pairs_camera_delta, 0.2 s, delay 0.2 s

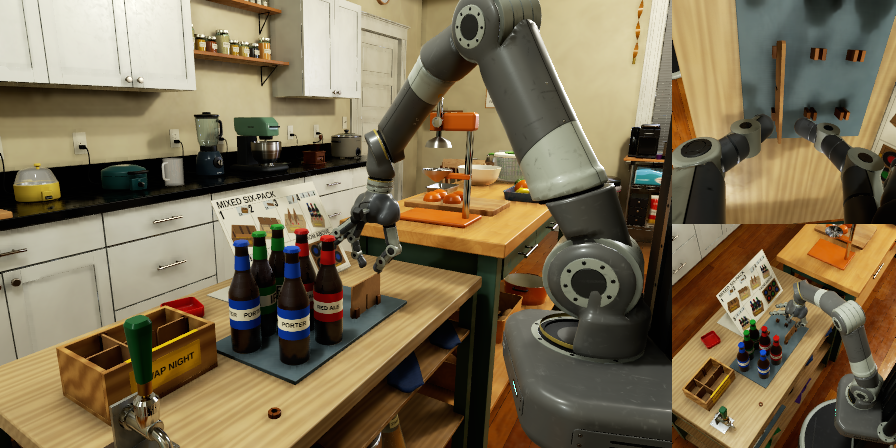R 83 90 1123, -9 95 29, -81 -24 53, 21, tips 0 -23 176, 30 124 157, 0 21 178, -30 124 157. Base. Camera 475, -1 -97 -23

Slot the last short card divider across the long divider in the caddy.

position x=+0 y=+6 z=+1 rotation rx=+0.2 ry=+0.3 rz=-0.1 grip=-1 thumb thumb_x=+0 thumb_y=+0 thumb_z=+0 index index_x=+0 index_y=+0 index_z=+0 middle middle_x=+0 middle_y=+0 middle_z=+0 ring ring_x=+0 ring_y=+0 ring_z=+0 | base forward=+0 left=+0 turn_left=+0.0
